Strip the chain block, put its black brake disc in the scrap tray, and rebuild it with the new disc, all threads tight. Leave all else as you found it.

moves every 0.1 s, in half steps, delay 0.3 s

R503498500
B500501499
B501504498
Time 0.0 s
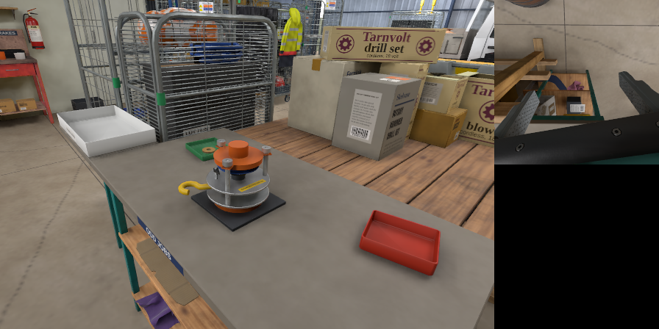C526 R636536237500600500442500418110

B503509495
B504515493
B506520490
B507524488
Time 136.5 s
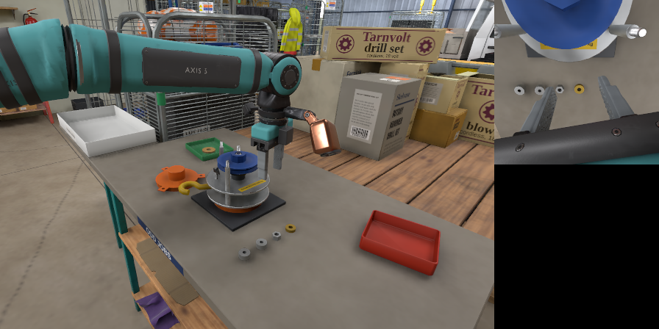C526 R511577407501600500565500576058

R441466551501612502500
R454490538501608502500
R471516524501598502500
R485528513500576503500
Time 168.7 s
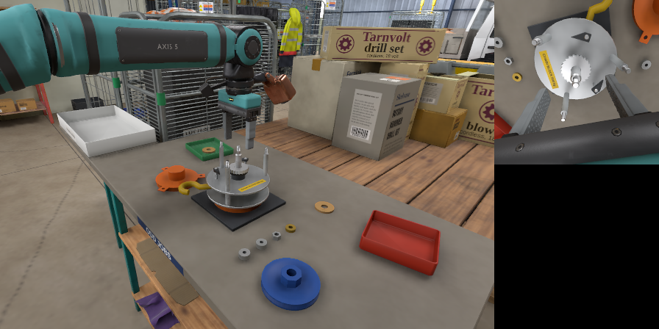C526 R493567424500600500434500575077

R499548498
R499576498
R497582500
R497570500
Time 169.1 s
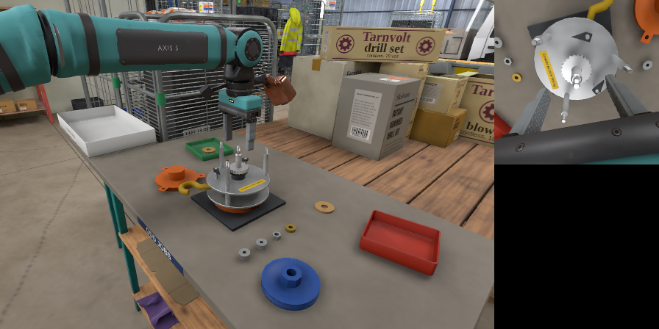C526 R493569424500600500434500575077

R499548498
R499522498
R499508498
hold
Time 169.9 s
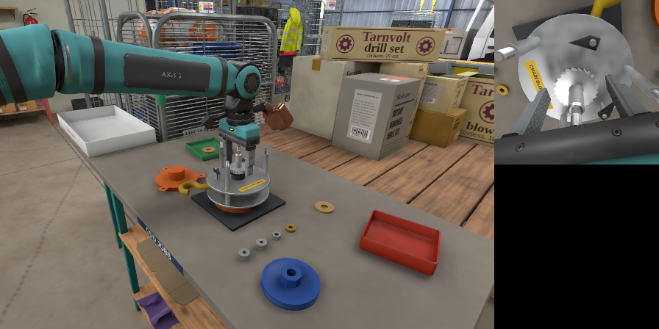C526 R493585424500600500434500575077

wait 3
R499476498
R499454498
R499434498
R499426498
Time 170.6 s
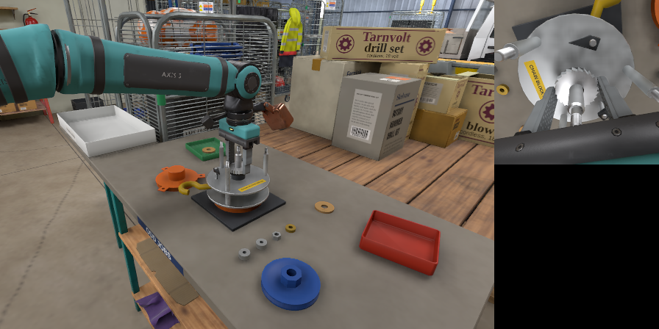C526 R493585424500600500434500575056

R499426498
R500426497
R514434491
R534444485
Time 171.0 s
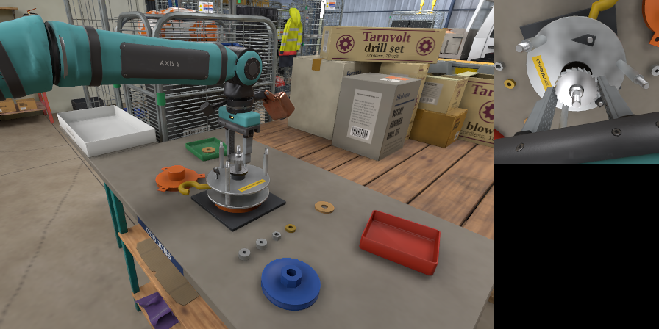C526 R493576424500600500434500575056

R567468471
R590490461
R602510454
R599520454
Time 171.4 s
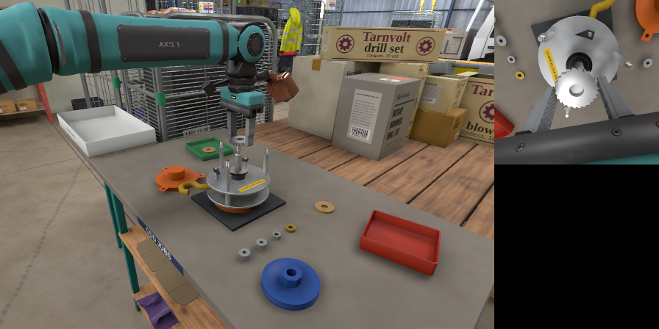C526 R495564423500600500434500575056

R590530458
R583538462
R574548467
R567556468
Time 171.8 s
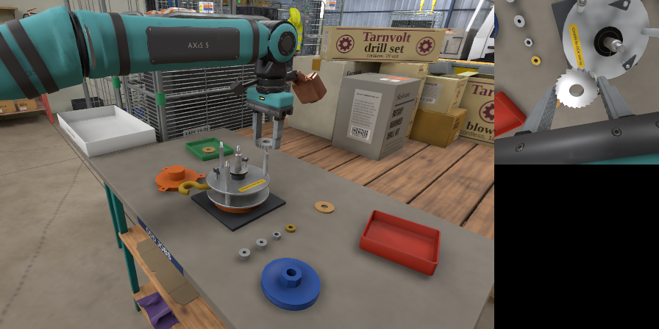C526 R512565415499600500434499575056

R558566473
R550574476
R540582482
R533588486
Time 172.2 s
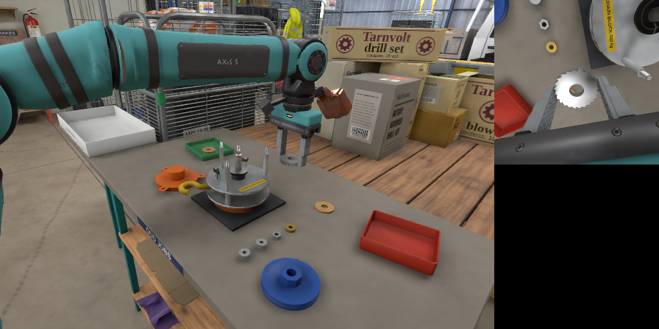C526 R527573409499600500434499575056

R524594488
R516596492
R509592495
R503580497
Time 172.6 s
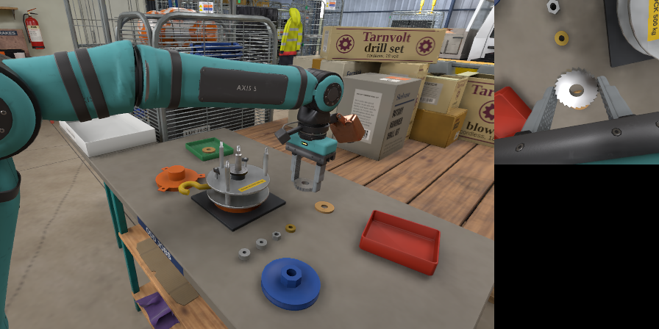C526 R536589405499600500434499575056

R499556498
R499532498
R499512498
R497502500
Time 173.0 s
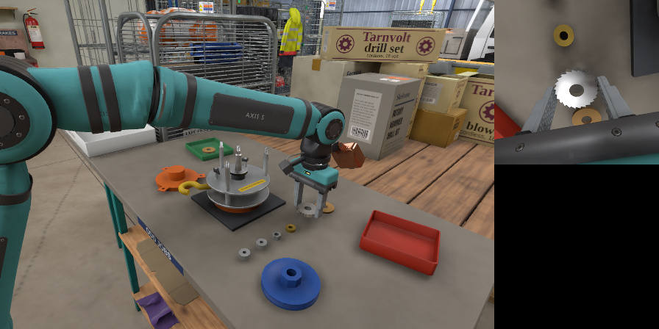C526 R538606404499600500434500575056

hold
hold
hold
hold
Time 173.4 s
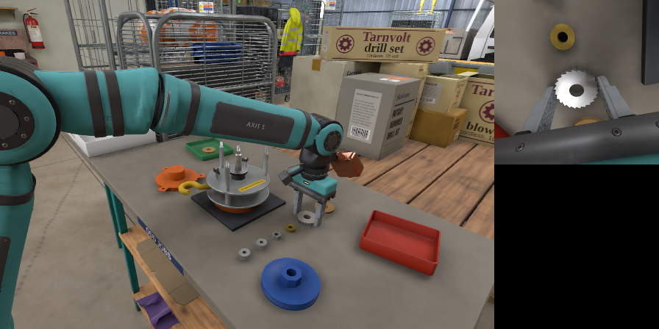C526 R538611404500600500434500575056

hold
hold
R497496500499500498520
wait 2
R498498501
R498484501
R497460500
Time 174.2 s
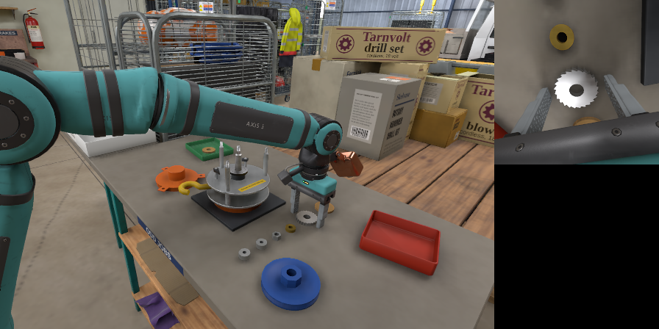C526 R538611404500600500434500575076

R493430501
R490406503
R484396506502500499496
R479394509
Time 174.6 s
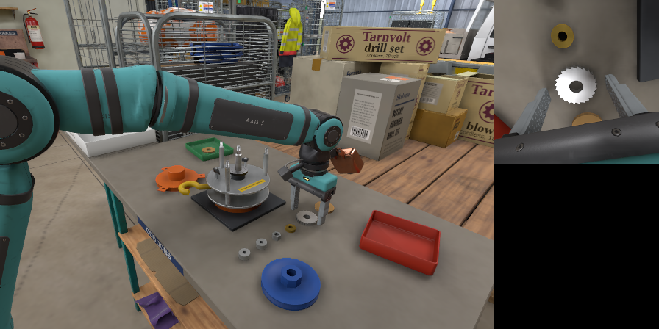C526 R538607404500600499434500575076

R471402512
R463408515
R456416519
R450422521
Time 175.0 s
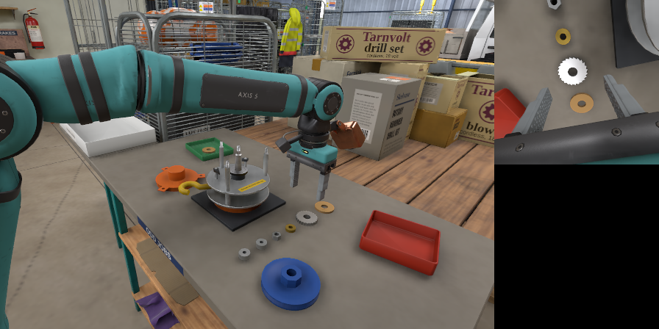C526 R536589405501600500434500575072

R443432522
R435438525
R428444529
R420454533
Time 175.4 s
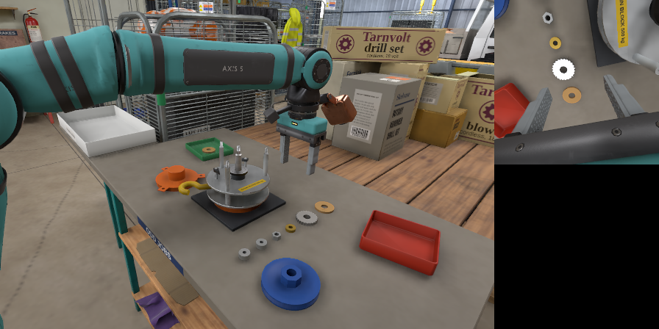C526 R528574409501600500434500575072

R411460537
R400468542
R397478542
R401494541
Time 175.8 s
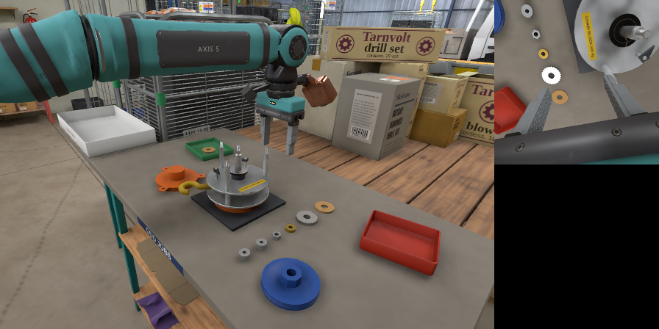C526 R515565414501600500434501575072

R423512530
R451528520
R476530509
hold
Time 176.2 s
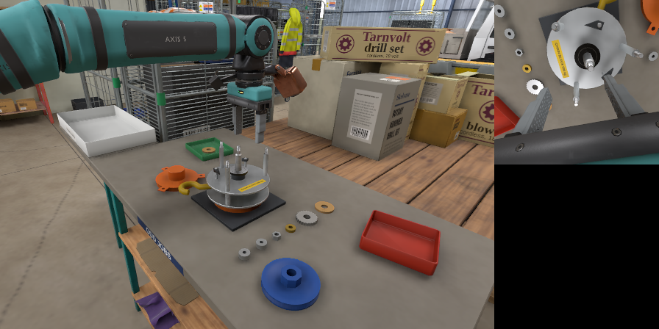C526 R497562422501600500434501575072

hold
hold
hold
hold
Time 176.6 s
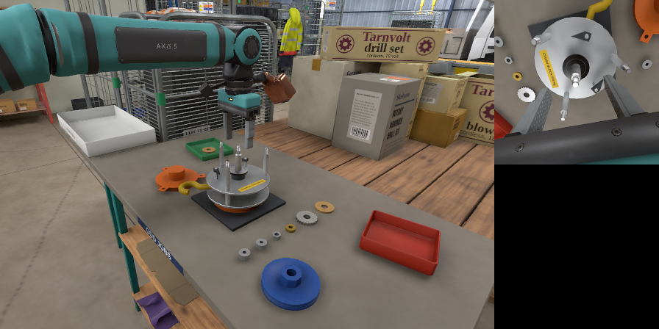C526 R493567424501600500434500575072

hold
R500498497
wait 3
R499526498
R499554498
R499584498
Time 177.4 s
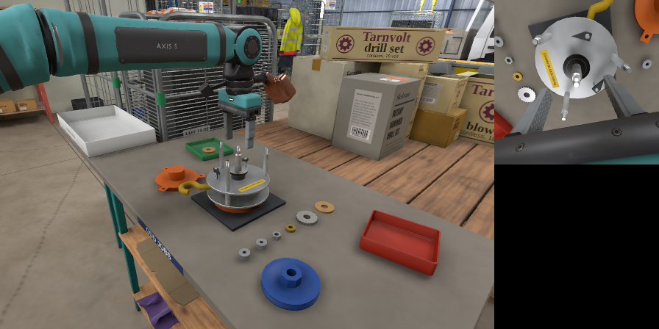C526 R493567424501600500434500575072

R499590498
R499576498
R499550498
R499524498
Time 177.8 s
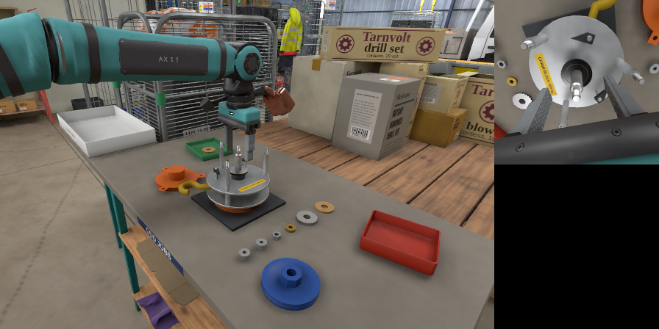C526 R493577424501600500434500575072

hold
hold
hold
R499498498500500500474
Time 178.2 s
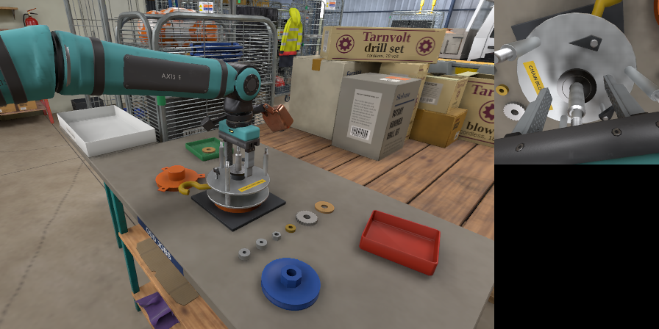C526 R493587424501600500434500575072

hold
hold
hold
hold
R499498498500500500494
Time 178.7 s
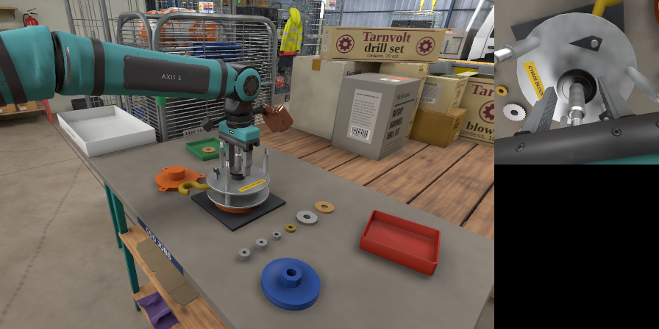C526 R493587424501600500434500575052

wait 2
R499474498
R499450498
R497428500
R496424498
R499422498
R503426497
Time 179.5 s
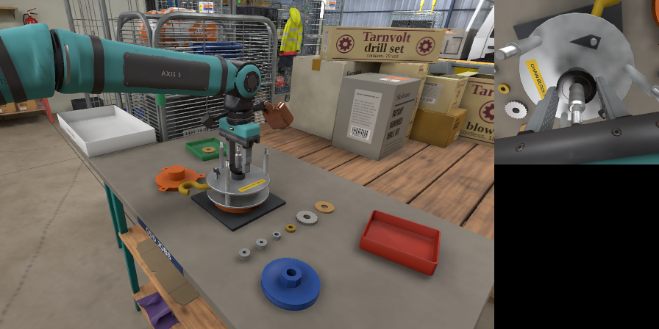C526 R493583424501600500434500575051

R516438492
R534456482500496500500
R567480468498494501500
R595502455500494500500
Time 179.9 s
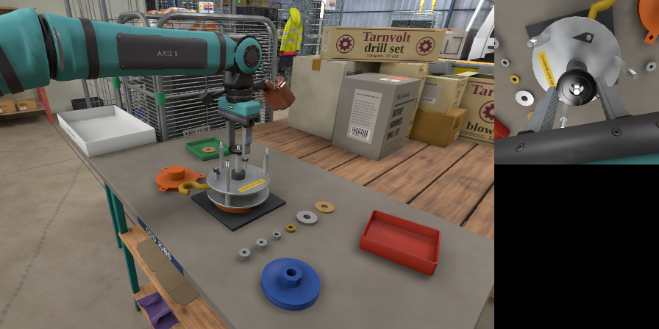C526 R493570424501600500434500575051

R620522444500494500500
R632534437500494500500
R636540436500494500500
R636546436499494498500
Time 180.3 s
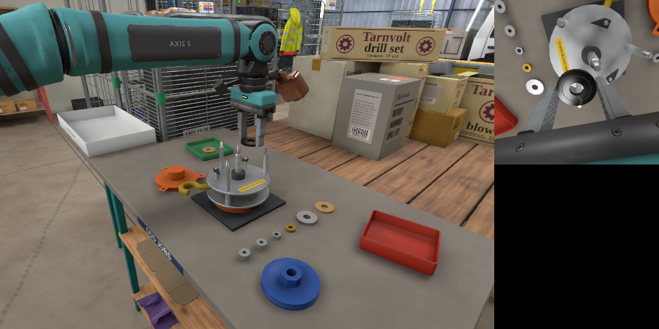C526 R503565419500600500432500573051

R635548437499494498500
R633552438499494498500
R633552438499494498500
R632554440500494497500
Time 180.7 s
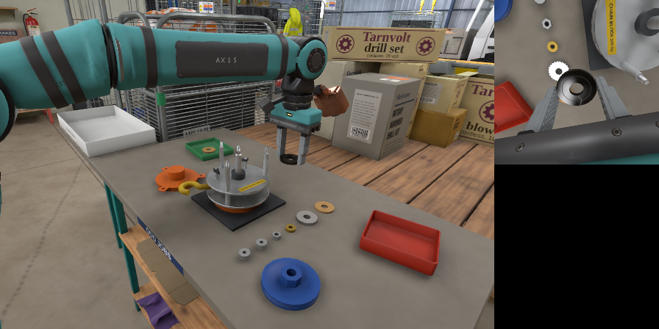C526 R528572408499600500429499571051

R631556438500494497500
R629558439500494500500
R628562441500494500500
R621566446499494498500
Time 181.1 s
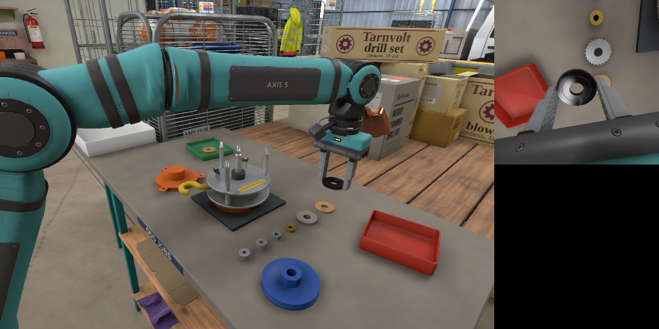C526 R553582396500600500427500568051

R602566454499494498500
R577562464499494498500
R543560480
R518558490
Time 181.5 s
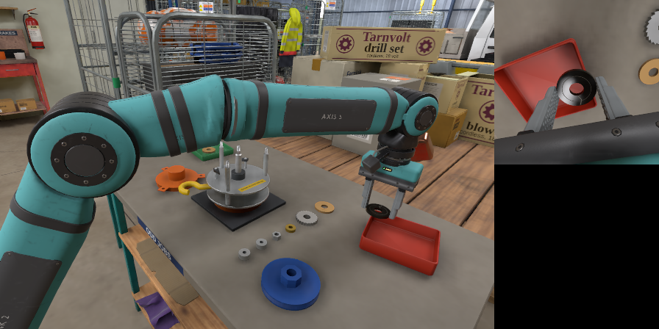C526 R577594385499600500424499565051

R502546499
R497532500
hold
R497504500
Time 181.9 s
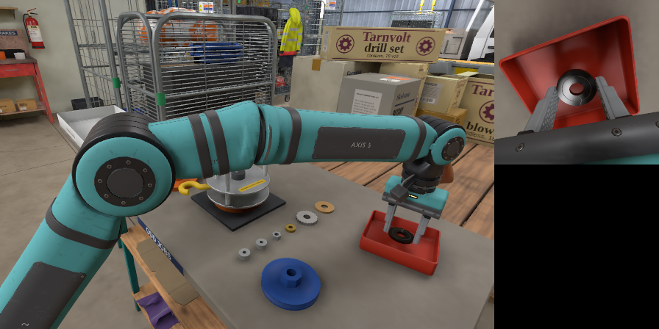C526 R587606380500600500422500563051

hold
hold
R498498501500500500521
hold
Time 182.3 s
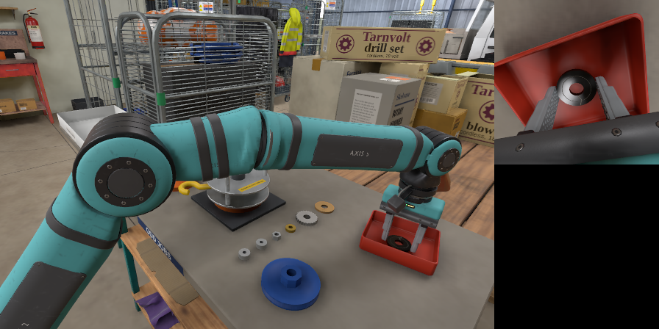C526 R588610380500600500422500563051

hold
hold
R497484500
R497462500
R491442505
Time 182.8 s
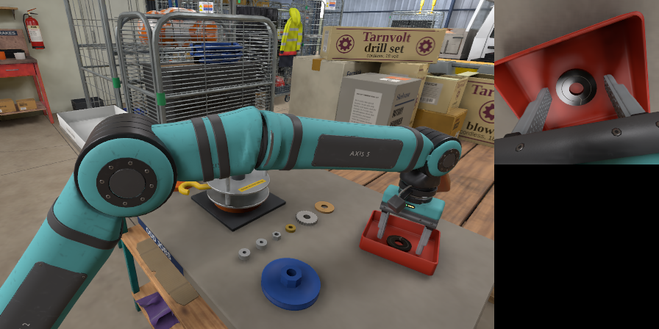C526 R588611380500600500422500563072

R480436517
R460442539500502500500
R433450566500504500500
R411460590
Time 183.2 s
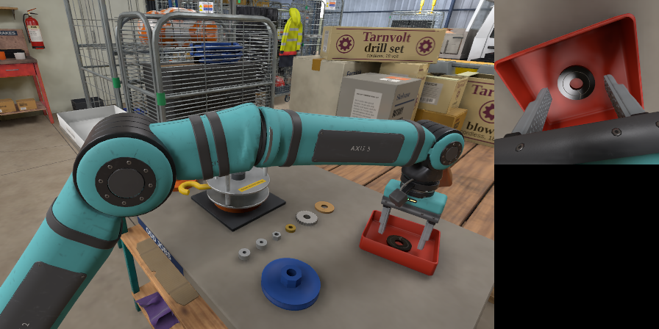C526 R587606380500600500422500563072

R397468604500504500500
R394474607502504499500
R392480608502504499500
R392482608500504500500
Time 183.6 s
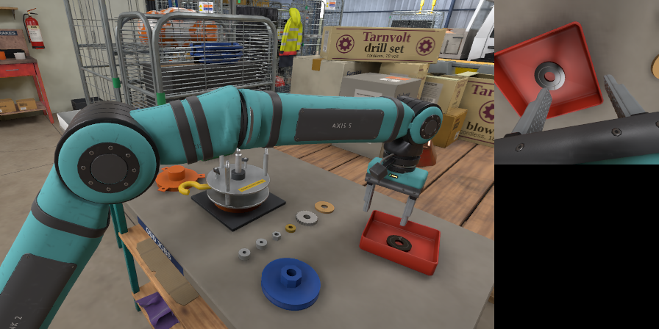C526 R577597391500600500423500564072

R392486611
R392488611501504502500
R391488609
R391488609503504500500
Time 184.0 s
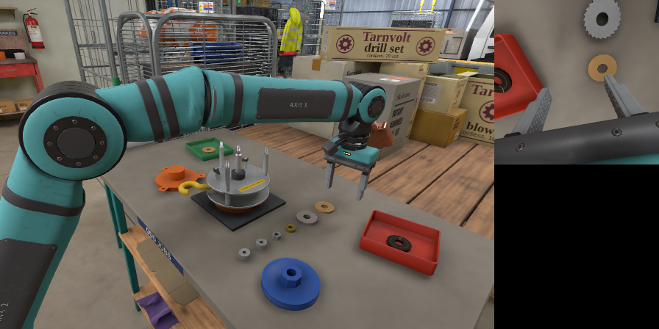C526 R558593410501600500425501566072

R392492611500504500500
R392492611500504500500
R391492609500504500500
R392492608501504502500
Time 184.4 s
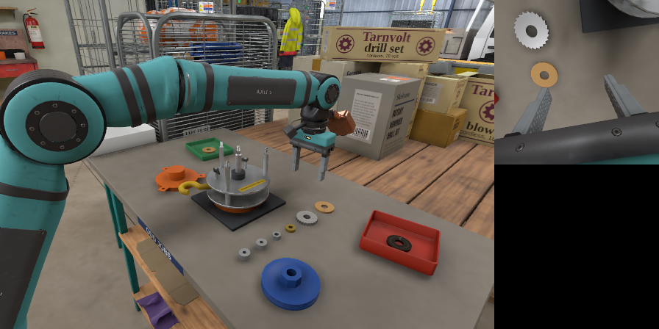C526 R539591431500600500426500568072

R392494608501504502500
R394496610
R394496610501504502500
R392498608
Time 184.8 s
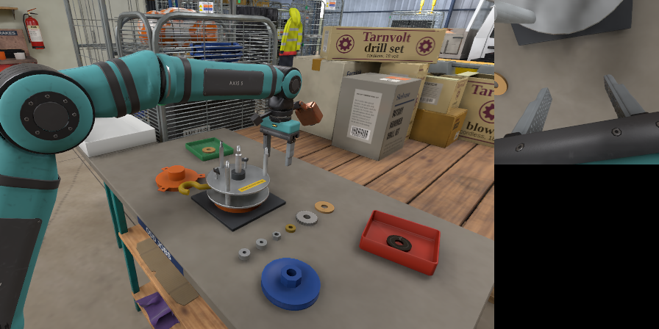C526 R519590451500600499428501570072

R394498607500504500500
R394500607500504500500
R392502608
R392506608503504500500
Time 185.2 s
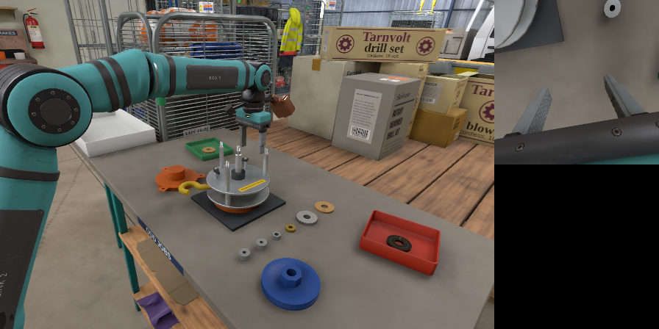C526 R500590472500600500430500571072

R394508607503504500500
R400512602503504500500
R409522594501504502500
R428530573
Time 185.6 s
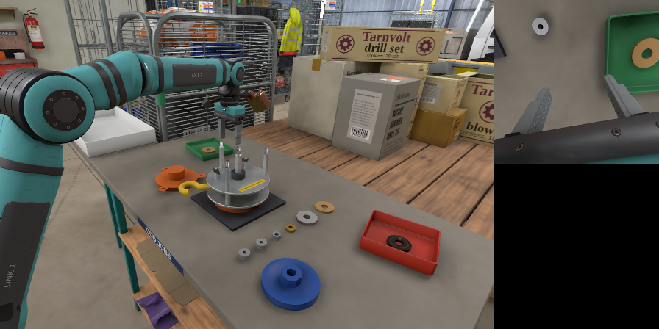C526 R481591492500600499432501573072

R452534545501504502500
R475526520
R491514505
hold
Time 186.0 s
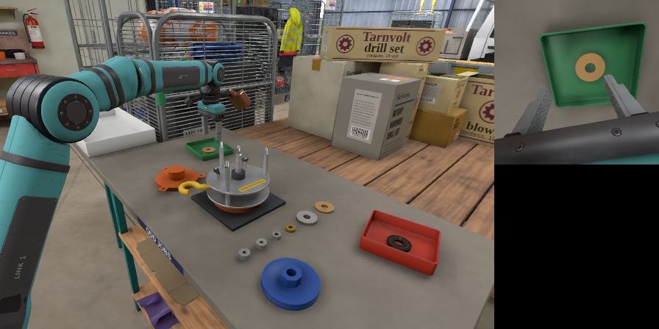C526 R464595510500600500433501575072

hold
hold
hold
hold
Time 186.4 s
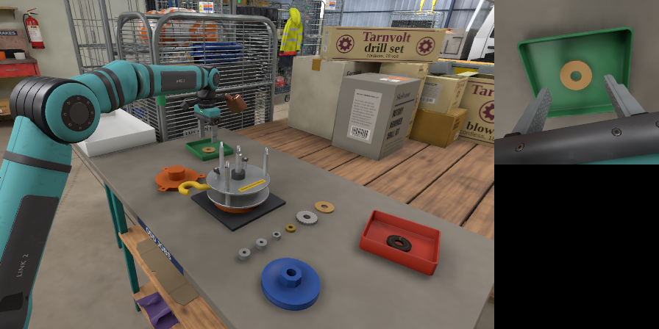C526 R461599513500600500434500575072

hold
hold
R502496496
hold
R500496497
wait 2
R500524497
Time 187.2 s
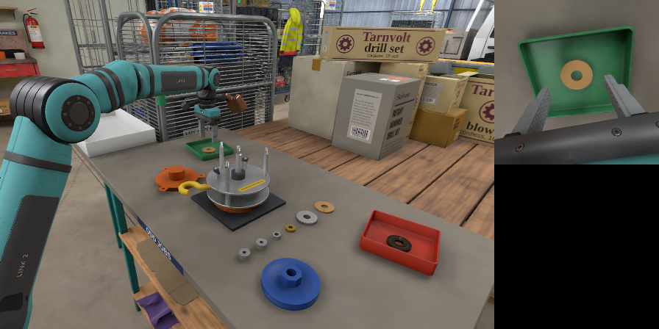C526 R461599513500600500434500575072

R500550497
R500562497
R500548497
R500526497
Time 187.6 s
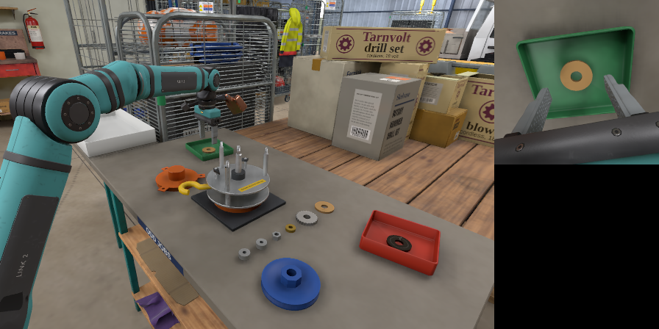C526 R461601513500600500434500575072

hold
R500500497
hold
R500498497500500500473
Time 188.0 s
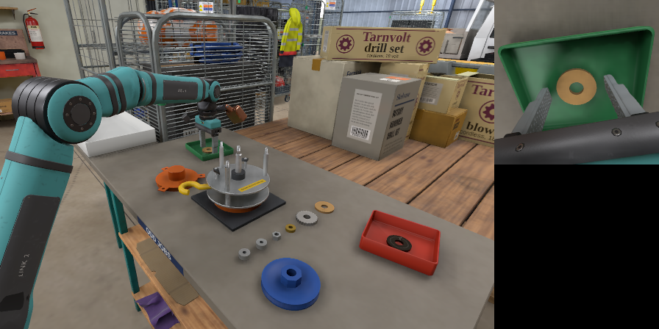C526 R461610513500600500434500575072

hold
hold
hold
hold
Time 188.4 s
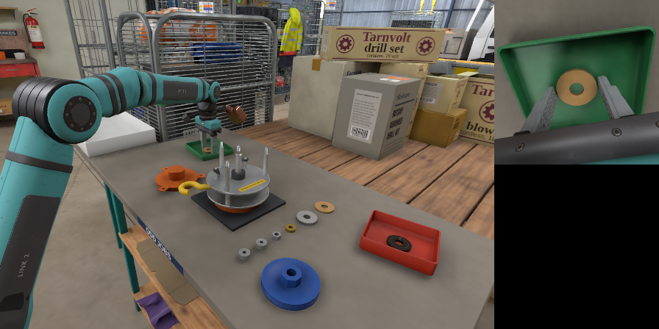C526 R461610513500600500434500575052

hold
R499476496
R499452493
R504432483
R510426468
R519426448
R525424427
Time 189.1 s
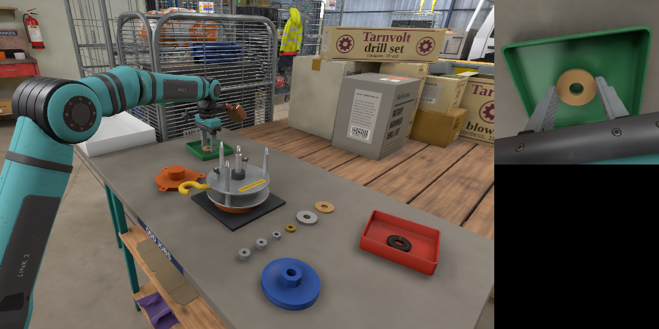C526 R461607513500600500434500575051

R532422408
R538422393
R543426380
R546430373
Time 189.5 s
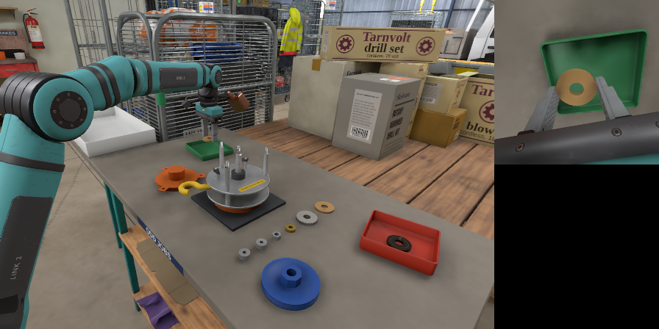C526 R464594505500600500434500575051

R546434371
R546436368
R548440367
R548442364
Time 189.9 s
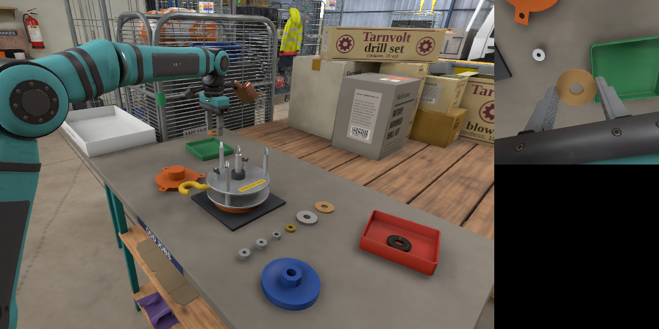C526 R471581484500600501434499575051

R548446364
R548450364
R546458368
R544466375
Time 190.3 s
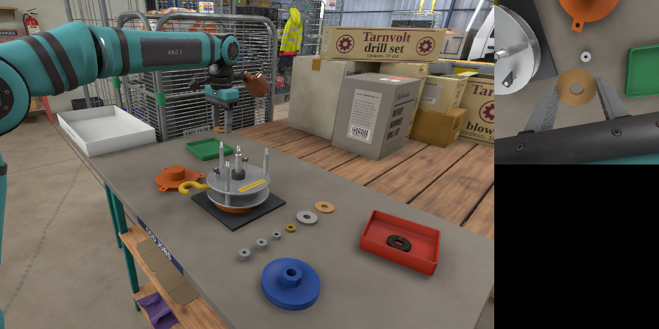C526 R480570460500600501434499575051

R538482393
R530500415
R519518445
R510528468
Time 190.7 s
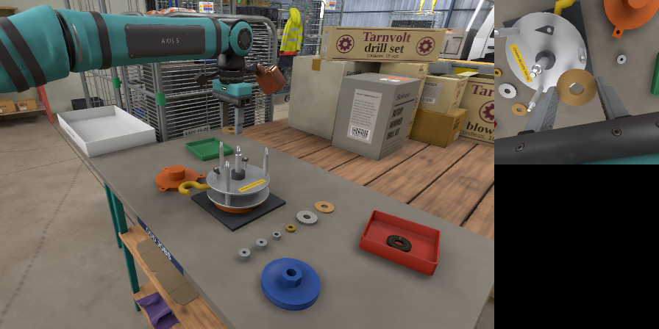C526 R488563436500600501434499576051

R503522487
hold
hold
hold
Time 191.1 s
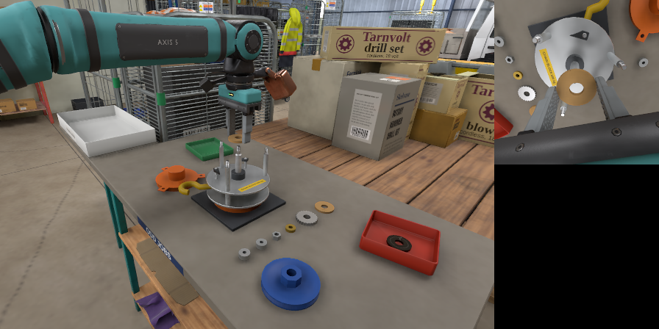C526 R493565424500600500434500575051

R499498498
hold
R497498500
R497498500
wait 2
R499518498
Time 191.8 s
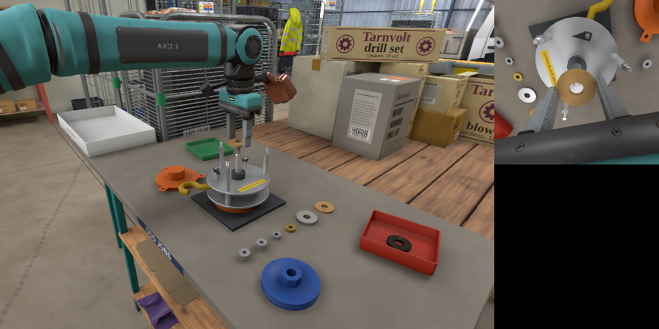C526 R493566424500600500434500575051

R499540498
R499558498
R499562498
R497564497
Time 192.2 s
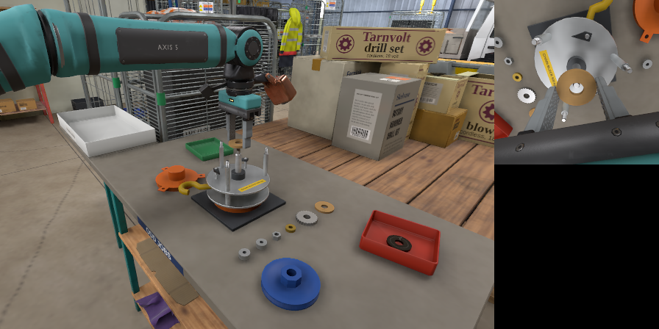C526 R493568424500600500434500575051

R499562498
R499552498
R499538498
R499518498
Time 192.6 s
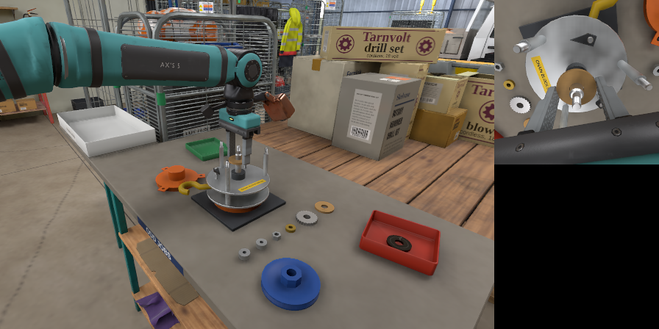C526 R493580424500600500434500575051

hold
hold
R499498498500500500521
hold
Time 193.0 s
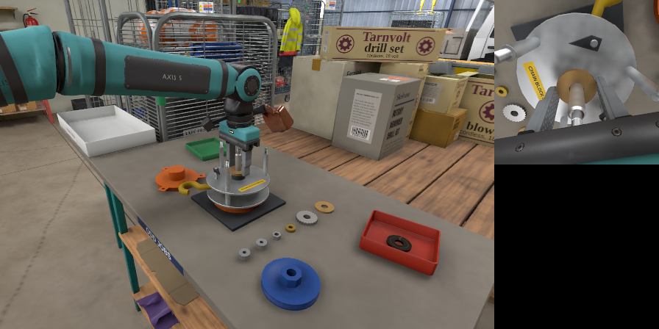C526 R493587424500600500434500575051

hold
R497498500
R497494500
R499474498
